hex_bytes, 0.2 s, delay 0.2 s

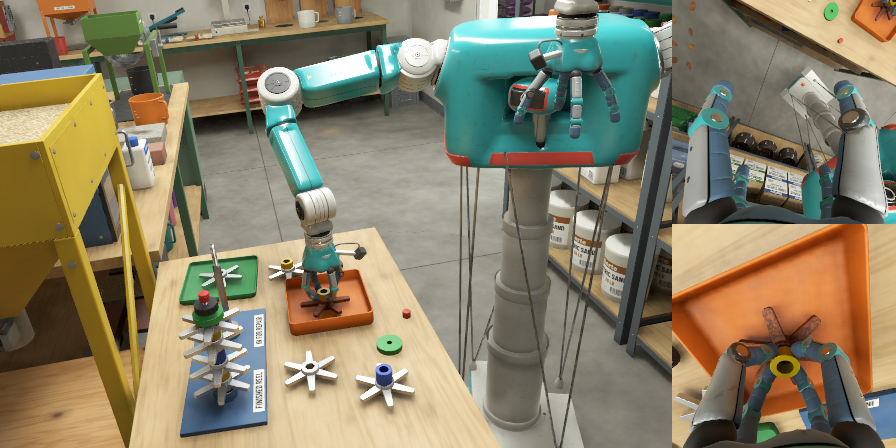R -82 708 1051, -1 100 0, -83 -1 -55, 23, tips 0 -18 123, 19 0 123, 0 19 123, -18 0 123. L 350 292 893, 0 100 0, -98 0 17, 126, tips 0 73 123, 73 0 123, 0 -73 123, -73 0 123. Base. Camera 1597, -4 46 89, 100 8 0

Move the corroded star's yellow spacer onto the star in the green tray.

7D5819728800800800EF0800800800800800800800800800800800800800800800800800800000800800800800800800800800800800800800800800800
